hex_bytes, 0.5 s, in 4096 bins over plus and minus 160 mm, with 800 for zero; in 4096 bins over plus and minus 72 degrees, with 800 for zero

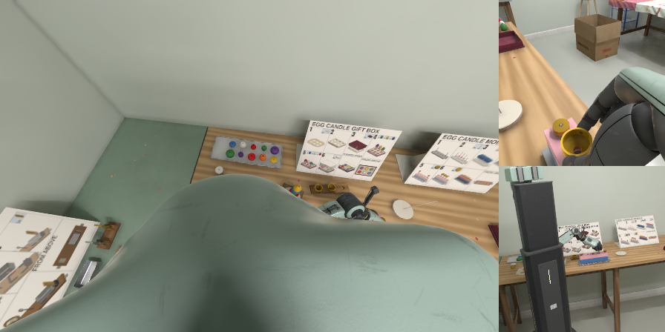R 546 759 115, 49 81 33, 56 0 -83, 19, tips 20 30 148, 20 82 150, 8 54 76, -14 51 67. Base. Camera 1684, 0 90 44, 100 0 0

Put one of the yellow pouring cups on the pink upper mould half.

7A280B89D800800800F6E800800800800800800800800800800800800800800800
